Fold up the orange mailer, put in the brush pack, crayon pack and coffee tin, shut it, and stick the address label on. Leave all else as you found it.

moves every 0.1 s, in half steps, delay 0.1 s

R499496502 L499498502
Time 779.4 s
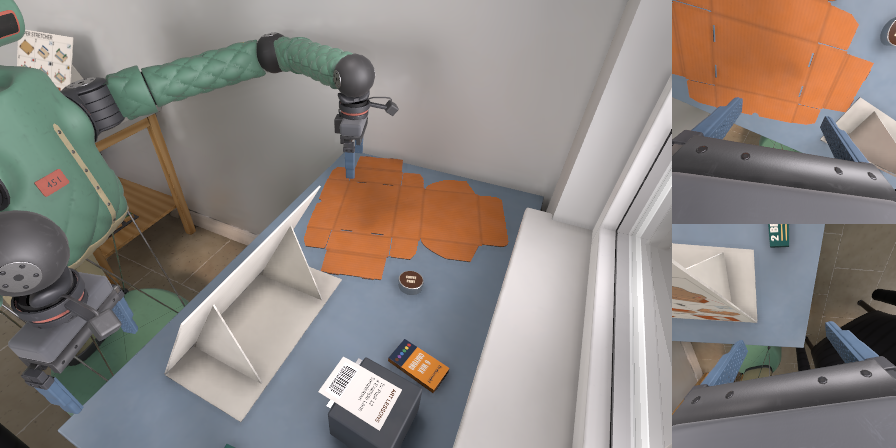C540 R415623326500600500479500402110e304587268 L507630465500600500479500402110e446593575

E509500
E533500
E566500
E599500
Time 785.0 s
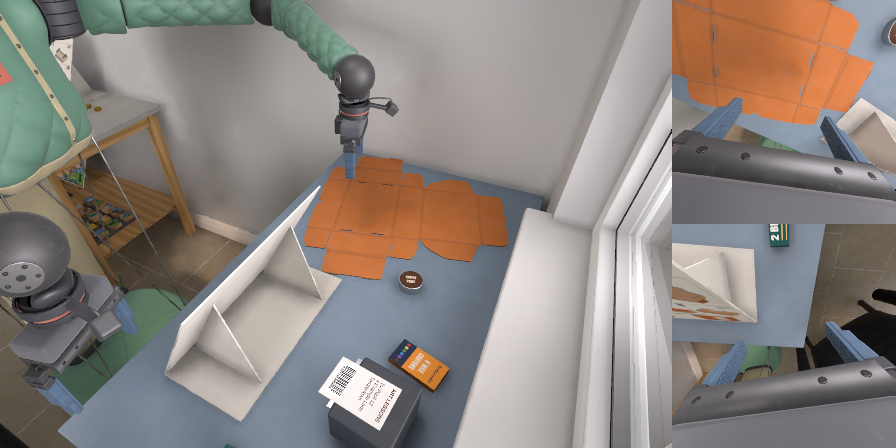C540 R415623326500600500479500402110e307536267 L507630466500600500479500402110e446557576

Re526464502 L499496502e505484484
Re526468502 Le505486484
Re526470502 Le505486484
Re526468502 Le505486484
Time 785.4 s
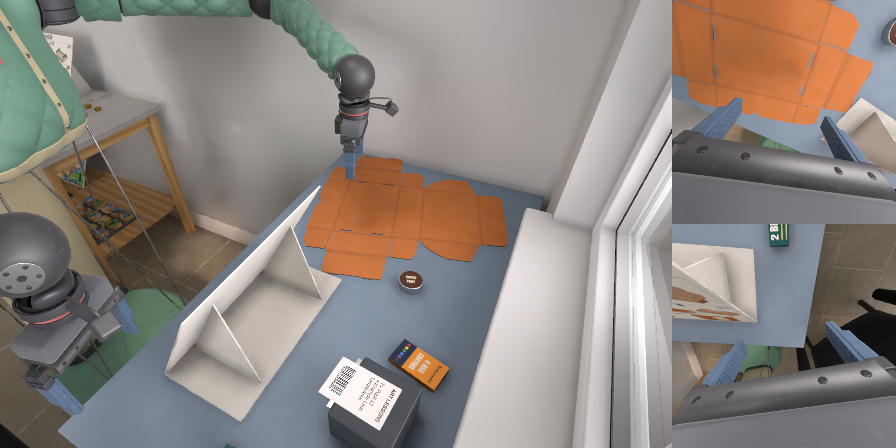C540 R415623326500600500479500402110e309529267 L507630466500600500479500402110e446552575

R498494503e526470502 Le502488484
Re528468503 Le503486482
Re529468504 Le503486482
Re528474503 Le505490484
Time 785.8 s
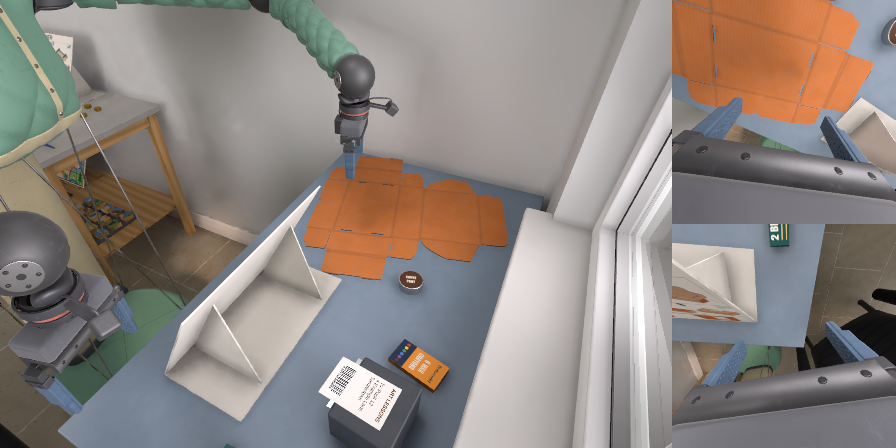C540 R415623326500600500479500402110e312522267 L507630465500600500479500402110e446548574

Re523480502 Le503494485
Re523484502 Le503496485
Re523484502 L498494503e503496485
Re522488504 Le503498485
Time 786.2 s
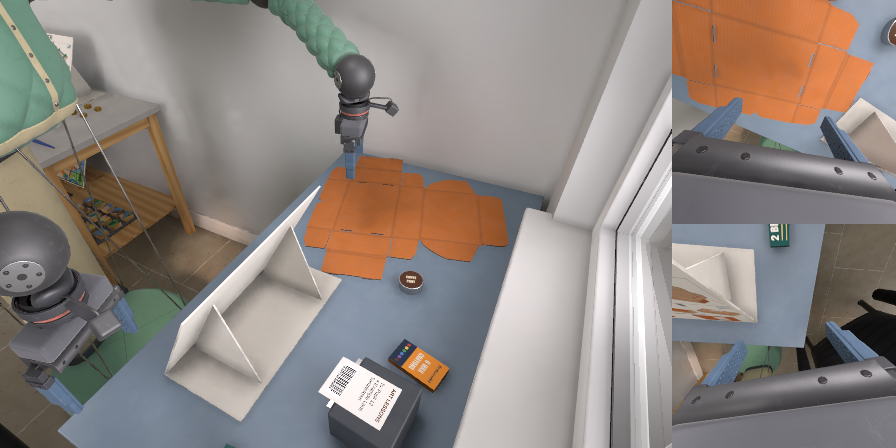C540 R415623326500600500479500402110e313518268 L507630466500600500479500402110e446546573

L499494502
Re520492503 Le505500484
R499494502
hold
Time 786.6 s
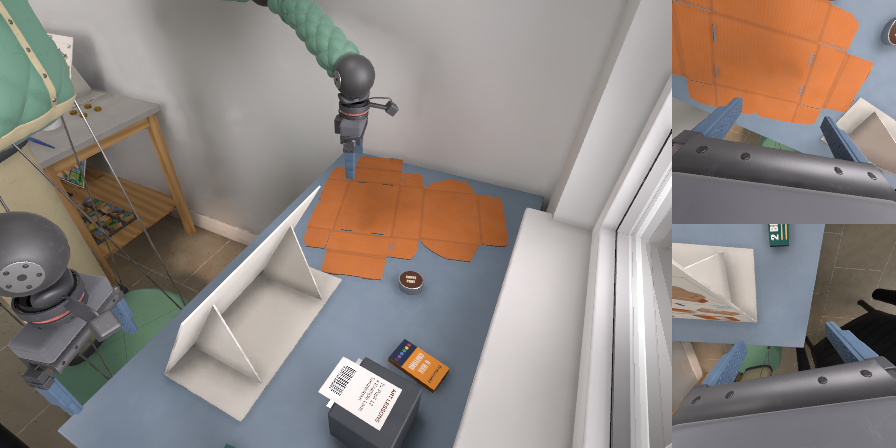C540 R415623326500600500479500402110e314517268 L507630465500600500479500402110e446544573

hold
hold
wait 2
E490505
E466515
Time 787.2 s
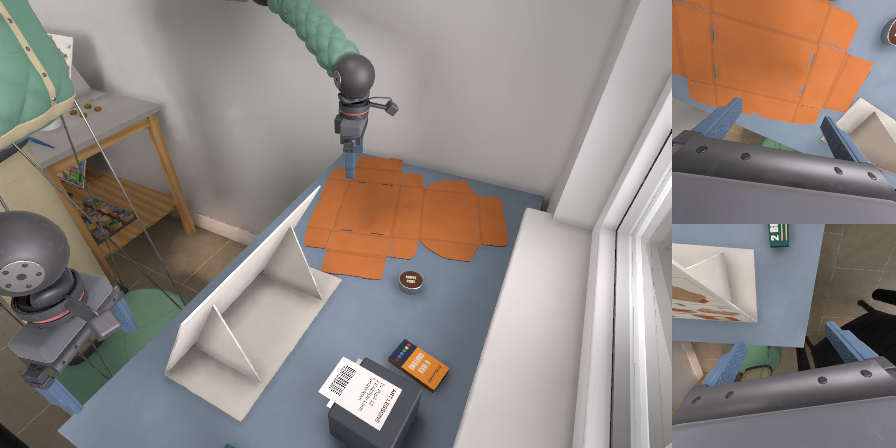C540 R415623326500600500479500402110e314517268 L507630465500600500479500402110e446544573

E433528
E400541
E376551
E364557
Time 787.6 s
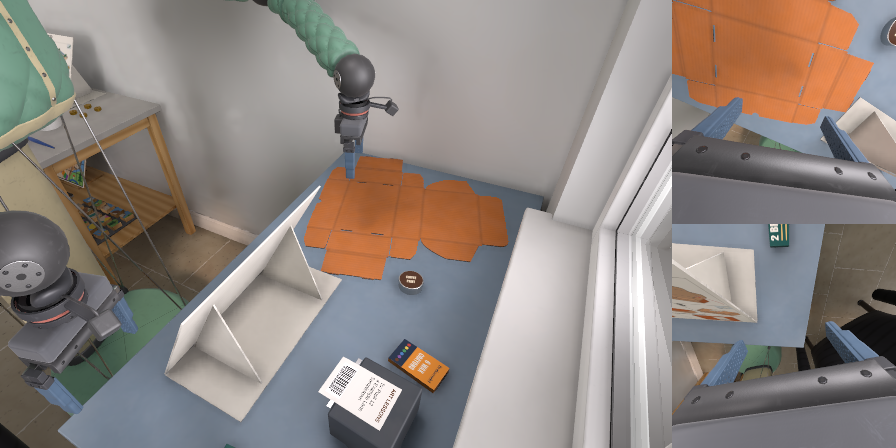C540 R415623326500600500479500402110e314517268 L507630465500600500479500402110e446544573

E368556
E383549
E411537
E446522
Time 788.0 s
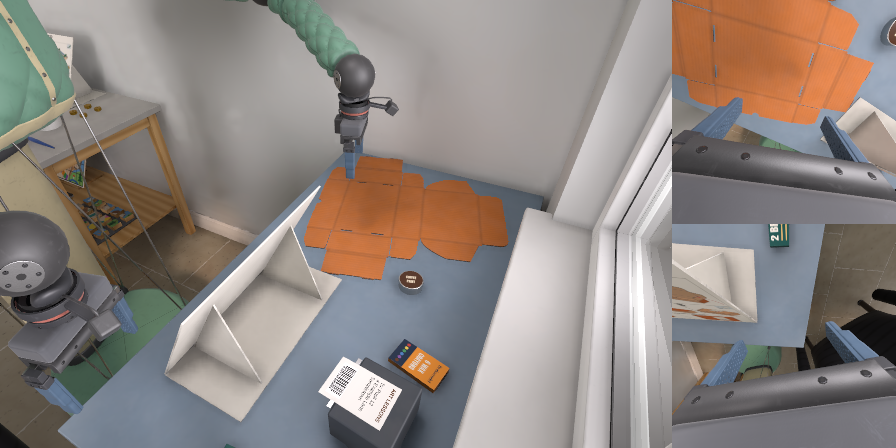C540 R415623326500600500479500402110e314517268 L507630465500600500479500402110e446544573

hold
hold
hold
hold
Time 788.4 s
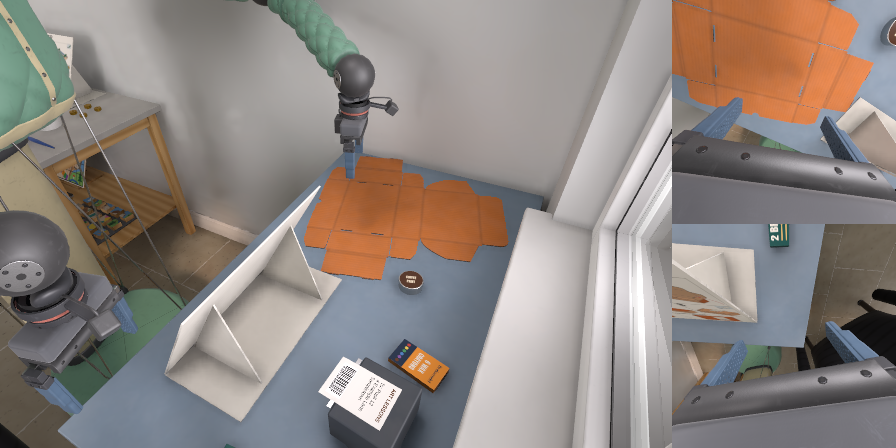C540 R415623326500600500479500402110e314517268 L507630465500600500479500402110e446544573

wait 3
R497494503 L499498503
R497488503e519488504 Le504502483
R499480503e520478503 Le504496483
R499474503e520474503 L497498503e504494481
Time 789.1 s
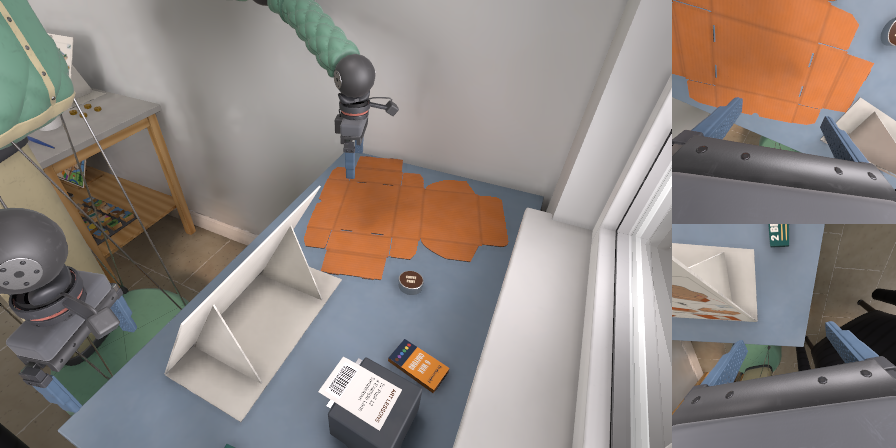C540 R415621326500600500479500402110e314514268 L507630465500600500479500402110e446543573

R496472501e518474502 Le504494481
R496468501e518468502 L498498501e505490479
R499462503e518466502 Le504490477
R499458503e518462502 Le502488478
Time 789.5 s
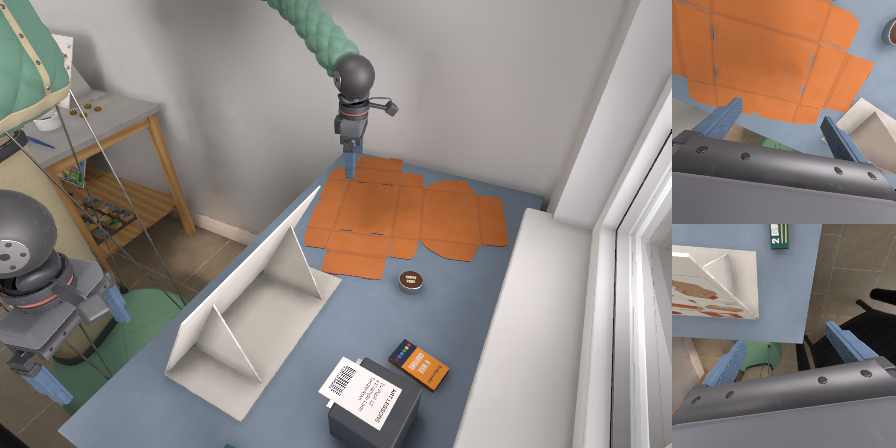C540 R415614326500600500479500402110e314508268 L507630465500600500479500402110e446540572

R499458503e520458503 Le502486478
R499456503e518460502 Le502486478
R497454503e518460502 Le502486478
R497456503e518460502 Le502486478
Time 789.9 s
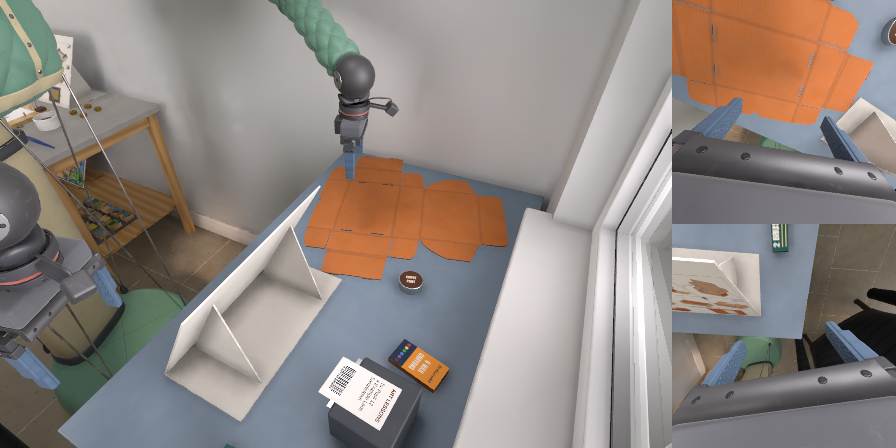C540 R415604326500600500479500402110e314499268 L507630465500600500479500402110e445535570

R499458503e518462502 Le502488478
R498460501e518462502 Le502488478
R498464501e520464503 Le502488476
R497470503e522466502 L499496503e502488476
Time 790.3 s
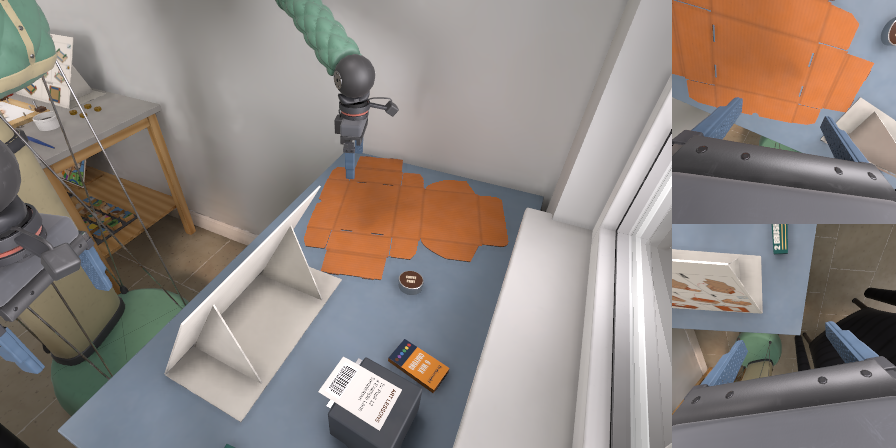C540 R415597326500600500479500402110e314491268 L507630465500600500479500402110e445531568

R497474503e520472503 Le502492478
R499480503e520482503 Le501498480
R499486503e518488502
R497490503
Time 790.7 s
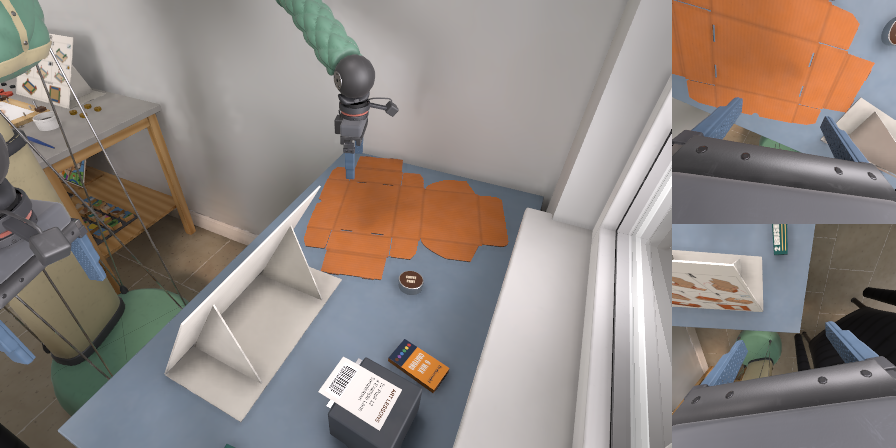C540 R415593326500600500479500402110e314486268 L507630465500600500479500402110e445528567

hold
hold
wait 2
R499496503 L496496501
L495496498 B501499502
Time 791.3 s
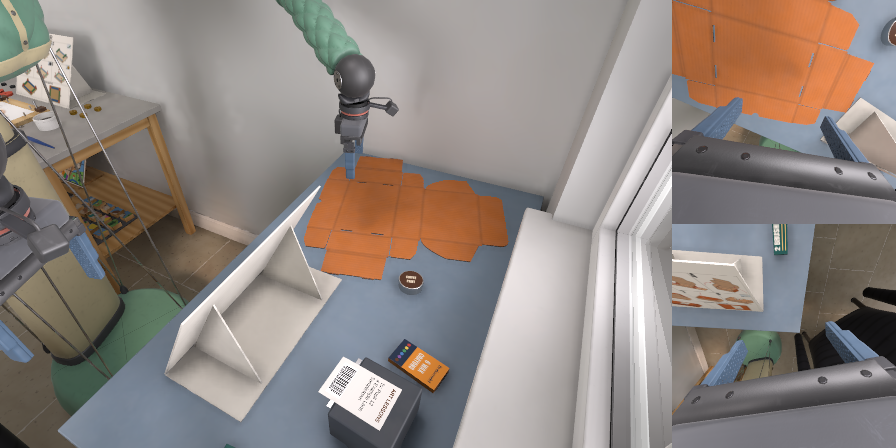C540 R415593326500600500479500402110e314487268 L507630465500600500479500402110e445529567

L493496492500502500500 B503499504
L491498486500504500500 B505498507
L487498483500504500500 B507497509
L484498480500504500500 B508496511
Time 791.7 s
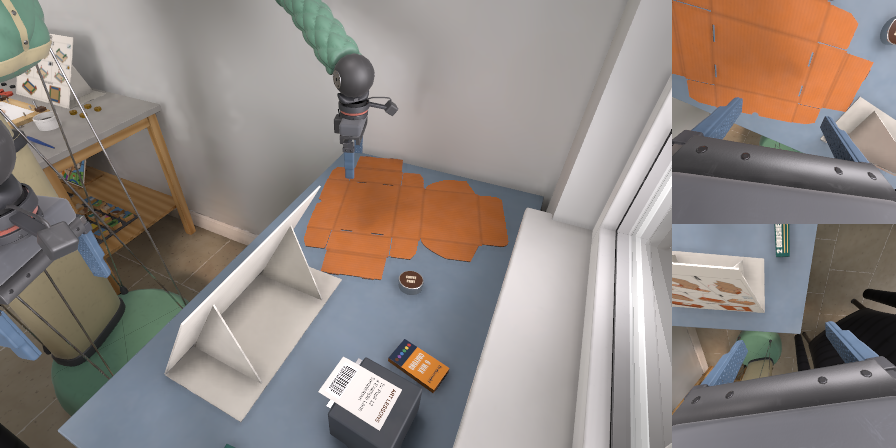C540 R419593327500600500480500402110e320486267 L507630465500600500479500402110e445529567

L482498474500504500500 B509496512
L478496474500506500500 B511496514
L476496472498508501500e509504472 B512495516
L476498470498506501500 B512494517
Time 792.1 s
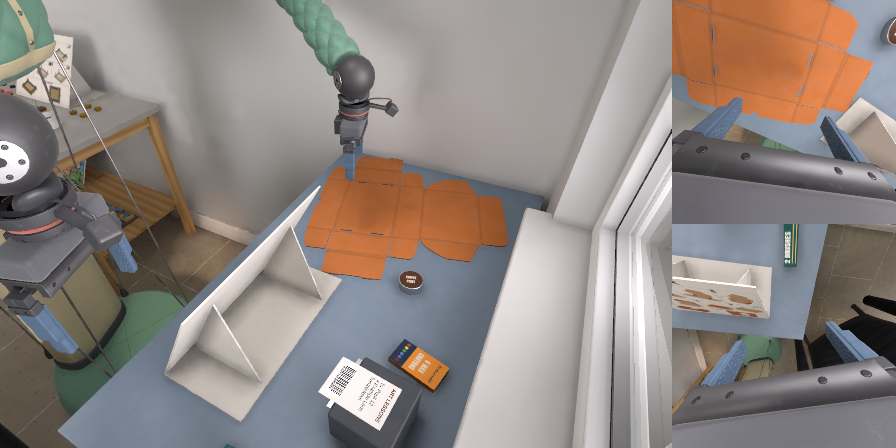C540 R428593329500600500484500401110e333486265 L507630465500600501479500402110e446529567

L475496466499506498500 B514494518
L473496464499508498500 B514494519
L473496462500508500500 B515494520
L471498462500508500500 B515494519
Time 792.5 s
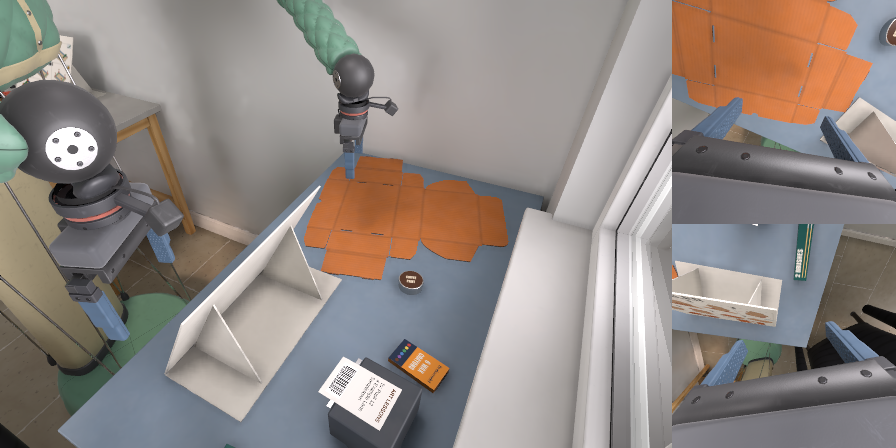C540 R443593334500600500491500400110e350486264 L507630465500600500479500402110e446530568

L473498465500508500500 B514494519
L472498466500508500500e513504466 B514494519
L472496465500508500500 B514494518
L475496468500506500500 B513494517
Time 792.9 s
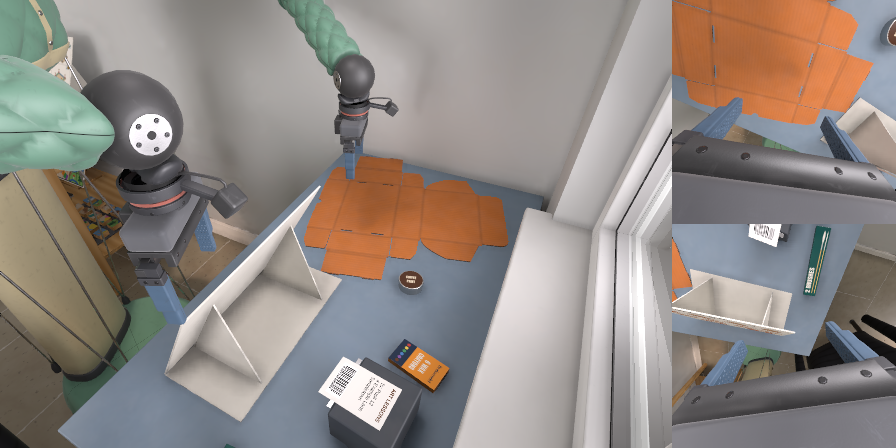C540 R456593339500600500496500400110e367486264 L507630465500600500478500402110e448531569

L476496470500506500500 B512494517
L479496471500506500500 B511495515
L480496475500506500500 B510496514
L483498480 B508497511
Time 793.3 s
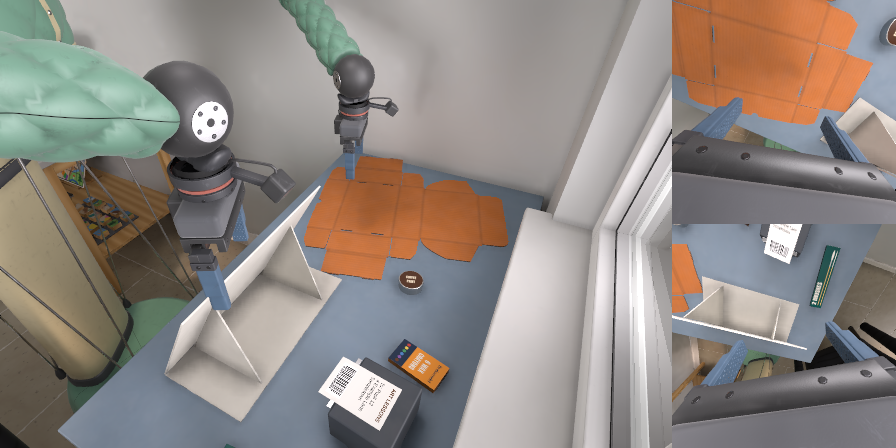C540 R465593343500600500501500400110e381486264 L507630465500600501479501402110e448532570

L486498486498504500500 B507497509
L489496489 B506497507
L491496493500502500500 B504498505
hold
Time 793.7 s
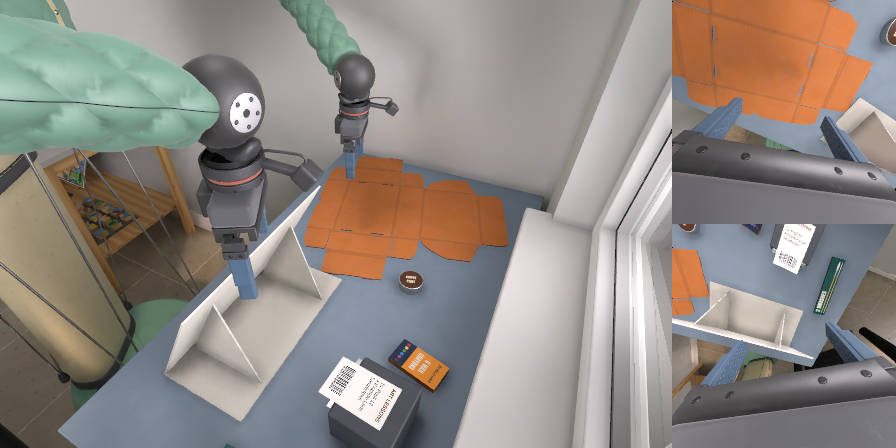C540 R471593346500600500503500400110e387486265 L507630465500600500479500402110e449532570

hold
L498496500
hold
hold
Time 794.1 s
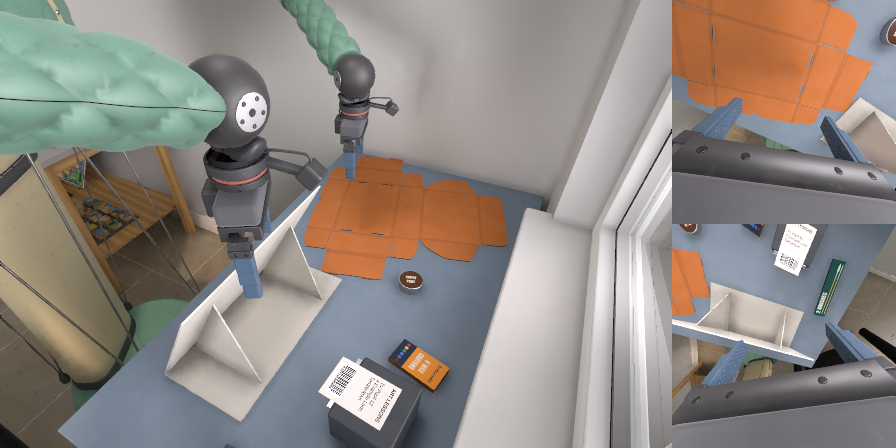C540 R471593346500600500503500400110e388486265 L507630465500600500479500402110e449532570

hold
Le497524488
Le485548492
Le475566493
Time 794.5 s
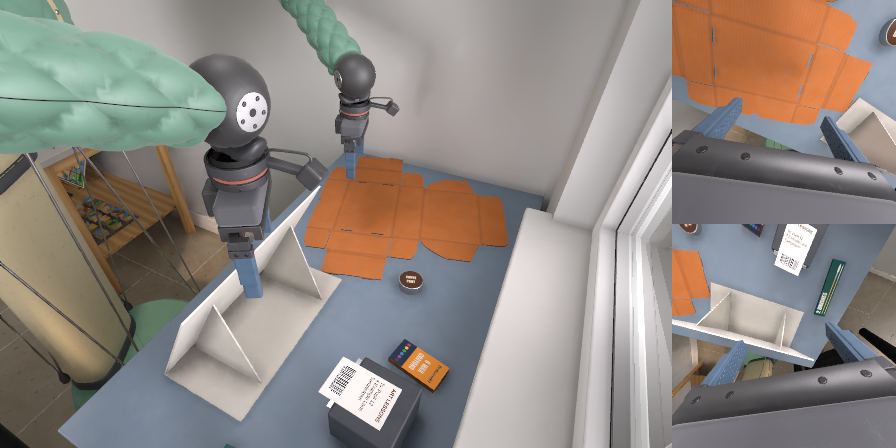C540 R471593346500600500504500400110e388486265 L507630465500600500479500402110e447537570

L496496502e473572489
Le472574485
Le472570483
Le471568479
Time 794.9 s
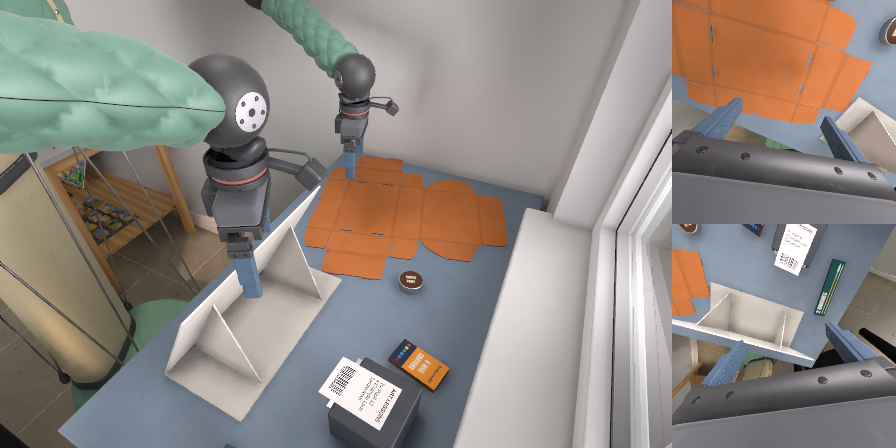C540 R471593346500600500503500400110e388486265 L507630465500600500478500402110e440552570

Le471568475
Le471566471
Le468566469
Le470562465
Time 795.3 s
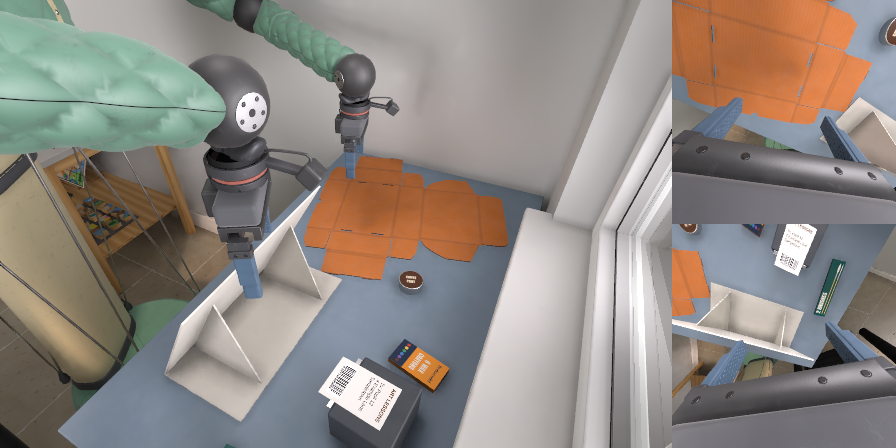C540 R471593346500600500503500400110e388486265 L507630465499600500478500402110e432566567

Le469562461
Le471560459
Le471560455
Le471554453
